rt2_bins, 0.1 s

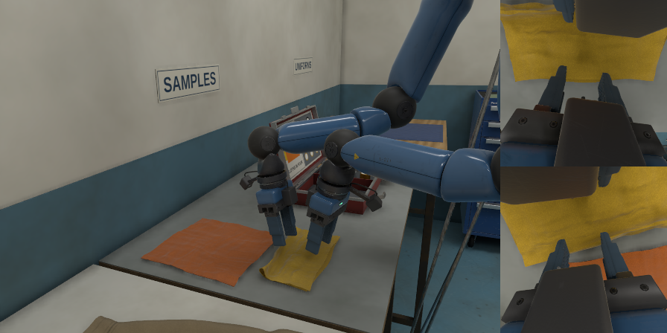R 433 15 43, -22 5 -97, 26 97 -1, 48. L 350 42 51, 20 -6 -98, -33 -94 -1, 49. Base. Camera 257 830 457, 29 -92 -28, -96 -29 -3

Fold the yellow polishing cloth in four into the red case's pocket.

0 126 129 125 128 129 132 124 129 126 124 128 126 137 123 128 128 128
